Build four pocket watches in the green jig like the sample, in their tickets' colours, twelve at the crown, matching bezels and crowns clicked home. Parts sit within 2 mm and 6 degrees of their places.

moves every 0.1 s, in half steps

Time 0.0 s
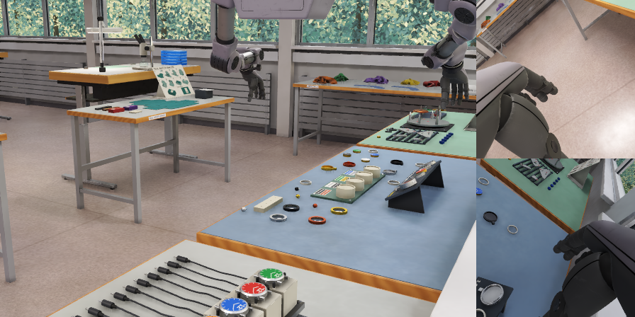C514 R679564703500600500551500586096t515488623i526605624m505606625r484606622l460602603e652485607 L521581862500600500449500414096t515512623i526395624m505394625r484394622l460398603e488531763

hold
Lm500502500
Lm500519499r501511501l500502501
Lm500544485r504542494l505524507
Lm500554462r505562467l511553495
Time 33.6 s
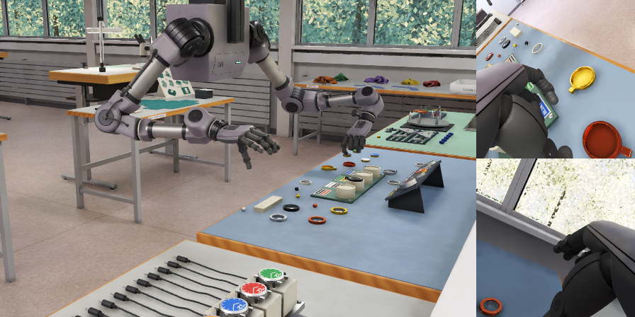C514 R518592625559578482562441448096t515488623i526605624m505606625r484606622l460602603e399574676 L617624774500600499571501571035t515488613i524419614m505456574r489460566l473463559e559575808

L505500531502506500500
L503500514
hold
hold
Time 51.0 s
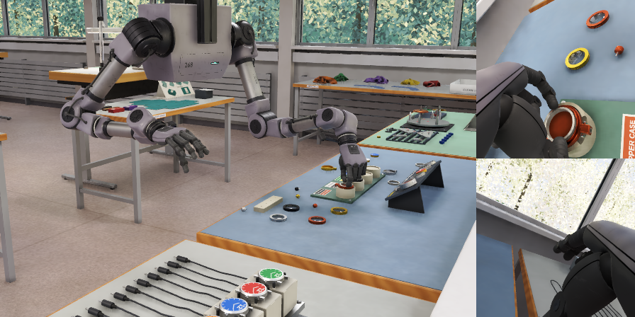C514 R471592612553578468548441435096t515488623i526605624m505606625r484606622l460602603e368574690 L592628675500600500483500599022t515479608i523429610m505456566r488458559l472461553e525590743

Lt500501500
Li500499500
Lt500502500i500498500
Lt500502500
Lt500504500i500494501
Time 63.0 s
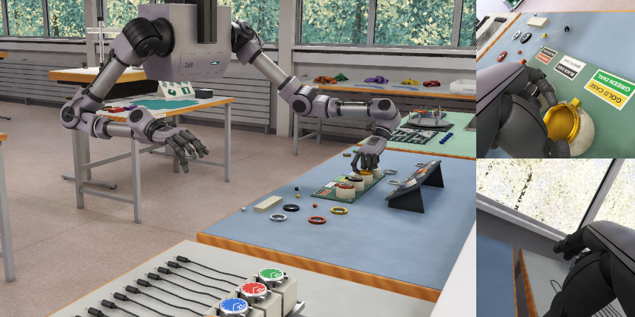C514 R471592612553578468548441435096t515488623i526605624m505606625r484606622l460602603e368574690 L616629715500600500576500564028t516482609i524424610m505455563r488457556l472460551e563569754

hold
Lt500502500i500498500
Lt500504502i500496503m500501504r500502504l500501503
Lt499505504i500496504m500501506r500501505l501502505
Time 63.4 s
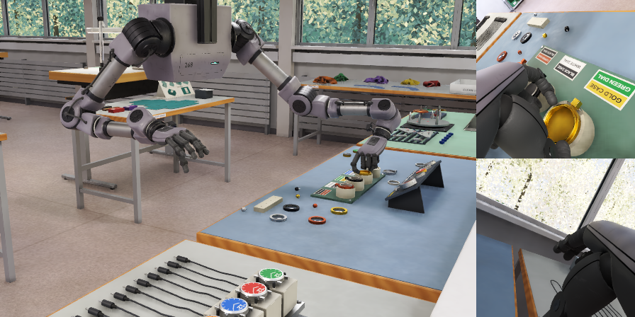C514 R471592612553578468548441435096t515488623i526605624m505606625r484606622l460602603e368574690 L616629715500600500576500564030t516484609i524422610m505455563r488457556l472460551e563569754

Lm500500506r500501505l501502506
Lm500500506r500501505l500501505
Lm500500505r500501505l500501504
hold
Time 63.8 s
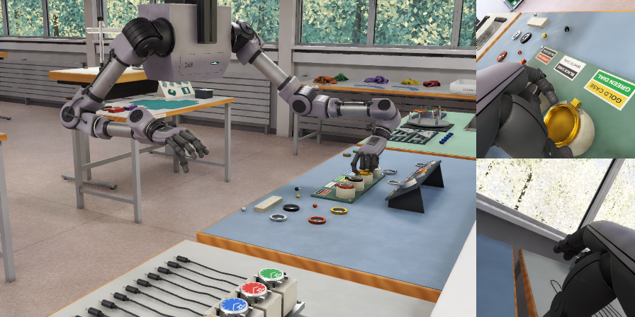C514 R471592612553578468548441435096t515488623i526605624m505606625r484606622l460602603e368574690 L616629715500600500576500564036t515488613i524419614m505456572r489459564l473462558e563569754

Lm500500502l500500501
hold
hold
L500496500t500497496i500504496
L500494500t500495496i499505496
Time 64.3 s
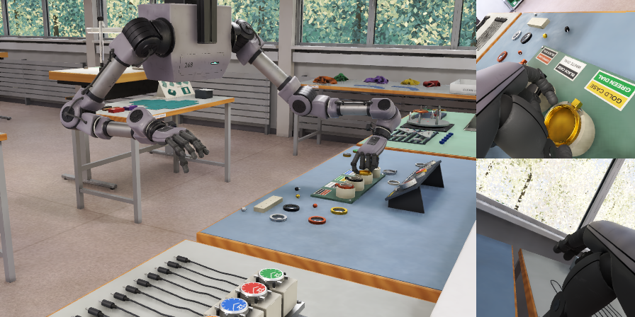C514 R471592612553578468548441435096t515488623i526605624m505606625r484606622l460602603e368574690 L616628715500600500576500565032t515486611i524422611m505456574r489459566l473462559e563569754

L500488500i499505497
L500484502t500499500i500501500
L501484508500494500500t501495499i500505499m500500498r500500498l500500498
L504486517500486500500t500498499i500501499m500501500r500501500l500500501
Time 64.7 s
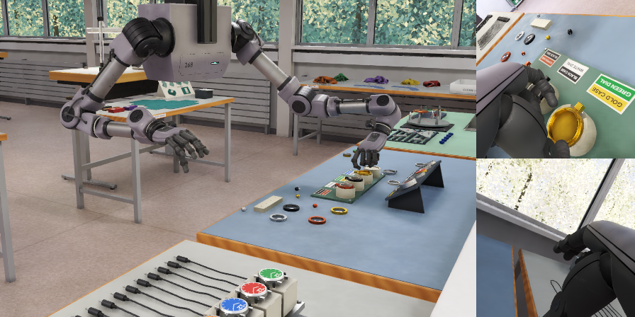C514 R471592612553578468548441435096t515488623i526605624m505606625r484606622l460602603e368574690 L616625716500600500574500567025t516481609i523427610m505456573r489459565l473462558e562570757

L509492535500472500500m500500501l500500501
L513498555500456500500i500499500
L517502576500442500500r500500501
L520502586500432500500
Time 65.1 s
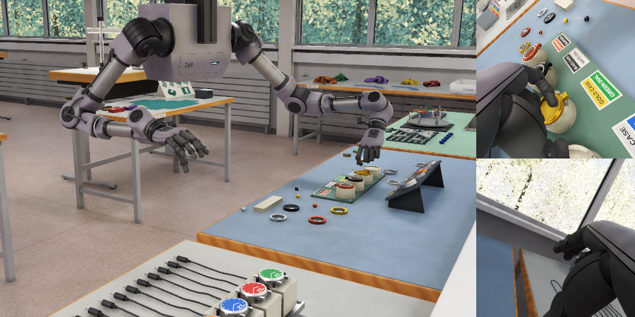C514 R471592612553578468548441435096t515488623i526605624m505606625r484606622l460602603e367574690 L619625727501600501552499585025t515481608i523426609m505456574r489460566l473462560e560571775

L521500592498426500500
L519498592498426500500
L519500592498426500500
L521500592498424500500
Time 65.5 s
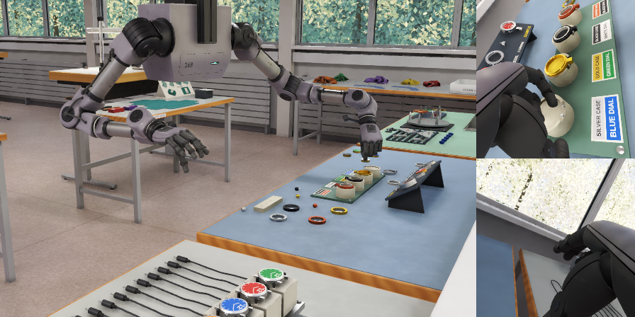C514 R471592612553578468548441435096t515488623i526605624m505606625r484606622l460602603e367574690 L623624747500600501499499600026t515482608i523426609m505456574r489460566l473462560e554563805

L523500595498424500500
L523500593500426498500
L522500588500428498500
L520500584500432500500
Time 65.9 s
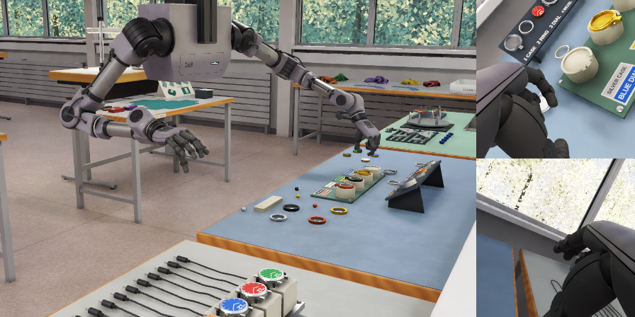C514 R471592612553578468548441435096t515488623i526605624m505606625r484606622l460602603e367574690 L628624769500600501440499580026t515482608i523426609m505456574r489460566l473462560e551543824

L519500576500438500500
L516500566498446498500
L514502564498448498500
L514502564500446500500
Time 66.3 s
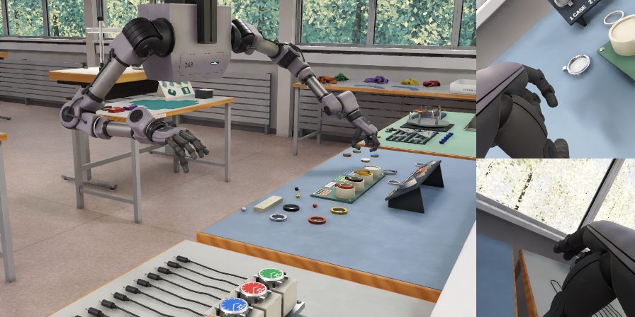C514 R471592612553578468548441435096t515488623i526605624m505606625r484606622l460602603e367574690 L631624782500600500416500554026t515482608i523426609m505456574r489460566l473462560e552531829

L516500564500446500500
L516500562500448498500
L516500564500448498500
L515500558498452500500e523464488
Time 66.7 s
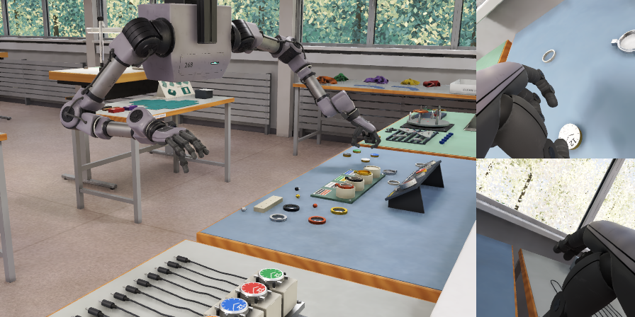C514 R470592612553578468548441435096t515488623i526605624m505606625r484606622l460602603e367574690 L635625798500600501401500513026t515482608i523426609m505456574r489460566l473462560e553525829

L510500541498466500500e521470488
L508498523500480500500
L503500510500488500500
L500500502500496500500
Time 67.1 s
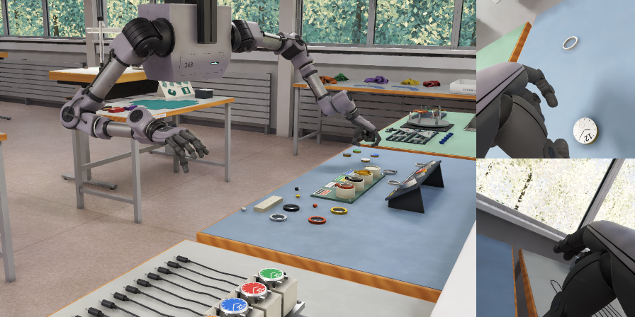C514 R471592612553578468548441435096t515488623i526605624m505606625r484606622l460602603e367574690 L636625802500600500400500499026t515482608i523426609m505456574r489460566l473462560e556521828

L500500500
hold
hold
L502498502500500498500e494508503
L507502509502496496500
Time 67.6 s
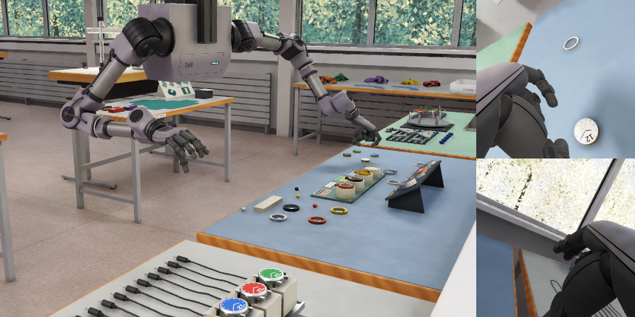C514 R471592612553578468548441435096t515488623i526605624m505606625r484606622l460602603e368574690 L636624803501600501400501499026t515482608i523426609m505456574r489460566l473462560e556522828

L500520498500498500500e438604520
L495532485e424634515
L489548473498502504500
L496550478500498502500
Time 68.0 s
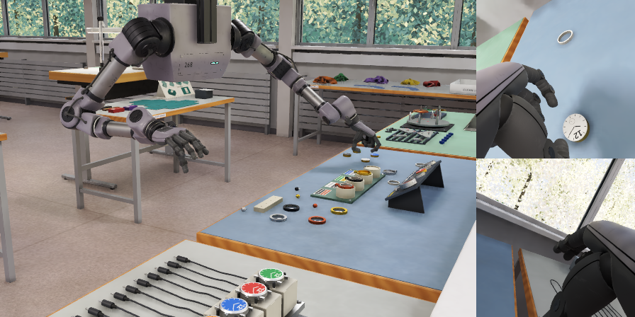C514 R470592612553578468548441435096t515488623i526605624m505606625r484606622l460602603e368574690 L636631801500600500400500498026t515482608i523426609m505456574r489460566l473462560e544543829

L503540488
L501532492
L498522496
L500512500
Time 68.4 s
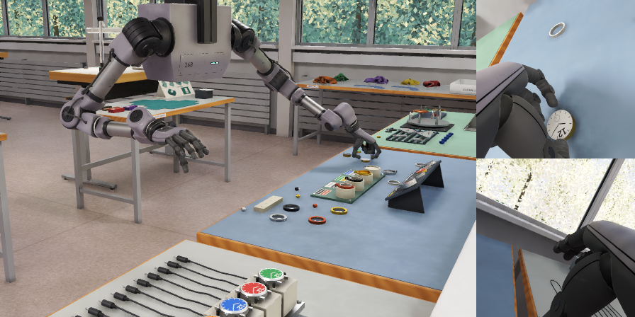C514 R470592612553578468548441435096t515488623i526605624m505606625r484606622l460602603e368574690 L636638799500600500400500497026t515482608i523426609m505456574r489460566l473462560e541555824

L502506500
L502502500
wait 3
Lt500498500i500501500
Lt500494500i499504500
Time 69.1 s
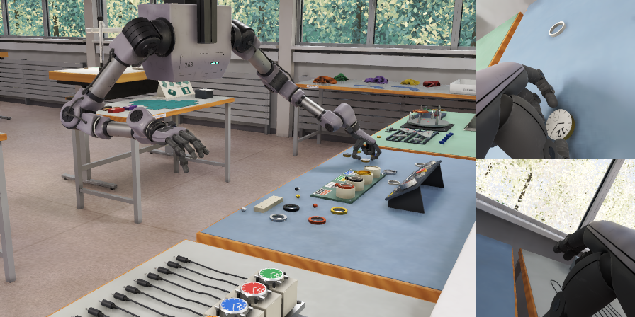C514 R471592612553578468548441435096t515488623i526605624m505606625r484606622l460602603e368574690 L636638799500600501400500497025t515481608i523426609m505456574r489460566l473462560e540557823

Li499505500
Li499505500
Li499505500
Lt500499500i499505500
Lt500501499i500501499m500500499r500500499l500500499
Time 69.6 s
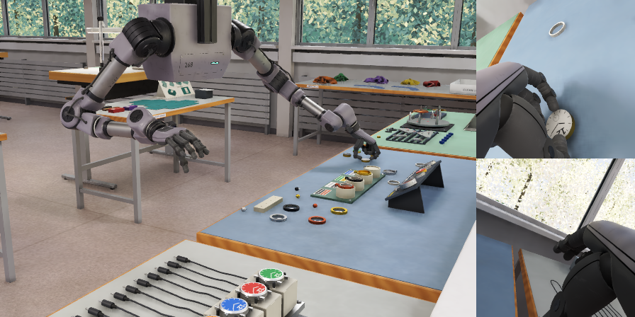C514 R471592612553578468548441435096t515488623i526605624m505606625r484606622l460602603e368574690 L636638799500600501400500497018t515477609i523433610m505456574r489460566l473462560e540557823

Lt501498498i500503498m500500497r500500497l500500497
Lt501496498
Lt501495499i500505499m500500497r500500497l500500497
Lm500500497r500500497
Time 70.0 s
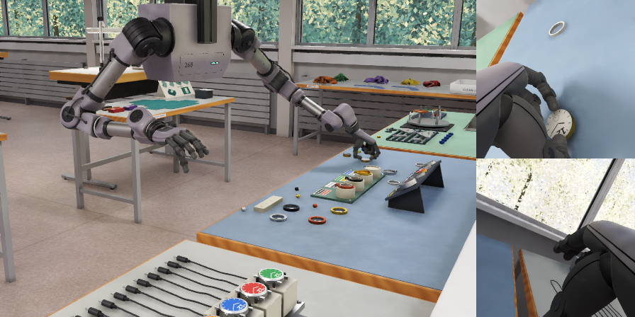C514 R471592612553578468548441435096t515488623i526605624m505606625r484606622l460602603e368574690 L636638799500600501400500497017t516477608i523432609m505456571r489460563l473462556e540557823

Lm500500497r500500497l500500498
Lm500500497r500500497l500500498
hold
L500498500m500500497r500499497l500499498
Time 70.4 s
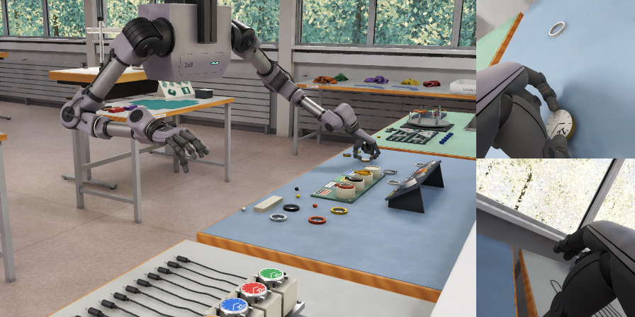C514 R471592612553578468548441435096t515488623i526605624m505606625r484606622l460602603e368574690 L636638799500600501400500497017t516477609i523432610m505456567r489460559l473462554e540557823

L500492500
L500482500m500500497l500499498
L500472500m500500497r500499499
L497460492
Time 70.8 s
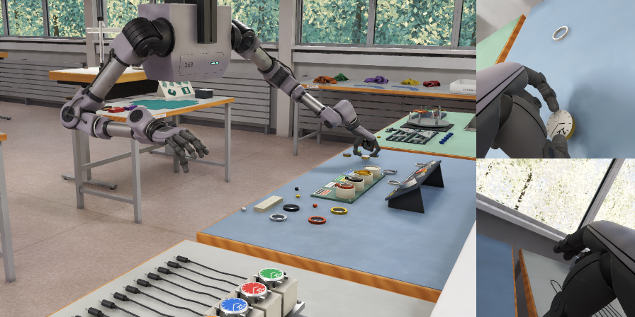C514 R471592612553578468548441435096t515488623i526605624m505606625r484606622l460602603e368574690 L636633799500600501400500497017t516477609i523433610m505456563r488459557l473461552e542552826

L492450475498504500500m500499499r500499499l500499499
L485452450498508500500
L477458425500512500500
L469474403500516502500
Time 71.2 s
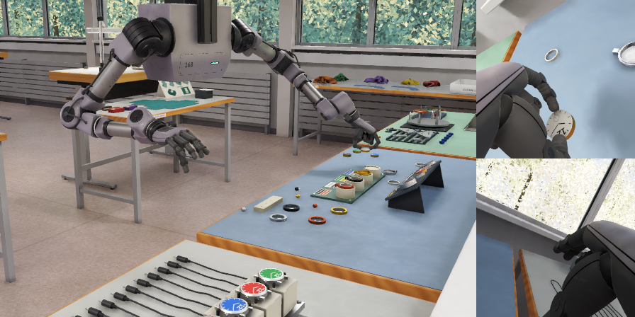C514 R471592612553578468548441435096t515488623i526605624m505606625r484606622l460602603e368574690 L633624789501600500400501502018t516477609i523433610m505455563r488458556l472460551e547538830

L465488388500518502500
L461498382500518500500
L462500378500520500500
L464500378500520500500
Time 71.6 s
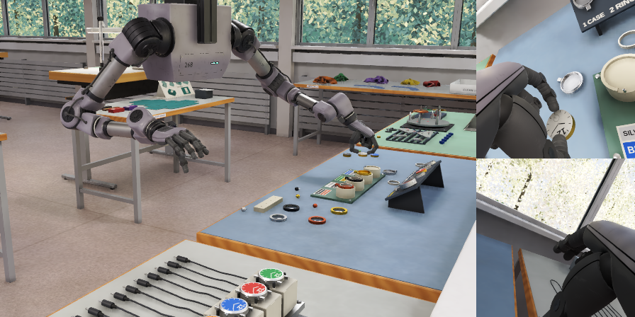C514 R470592612553578468548441435096t515488623i526605624m505606625r484606622l460602603e368574690 L625623764500600501401500516018t516477609i523433610m505455563r488458556l472460551e539560821

L463500380498520500500
L461500382498520500500
L463500382500518500500
L464500378500518500500
